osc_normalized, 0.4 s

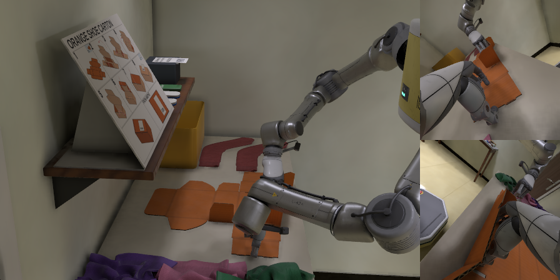R 459 -182 17, 2 2 -100, 9 100 2, 98, tips 9 -5 134, 25 108 136, 6 110 135, -11 109 131. L 542 96 18, -2 -23 -97, 12 97 -23, 39, tips 13 -13 127, 17 -89 129, 6 -47 80, -11 -43 71. Base. Camera 673 1338 803, 0 -94 -35, -100 -1 1

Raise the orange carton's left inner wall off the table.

[-0.001, 0.002, 0.001, 0.000, 0.000, 0.000, -0.60, -0.002, -0.014, -0.003, 0.000, 0.006, 0.000, 0.000, 0.000, 0.000, 0.000, 0.000, 0.000, -0.005, -0.053, 0.009, 0.000, 0.000, 0.000, 0.46, 0.000, 0.000, 0.000, 0.000, 0.000, 0.000, 0.000, 0.000, 0.000, 0.000, 0.000, 0.000, 0.000, 0.000, 0.000]
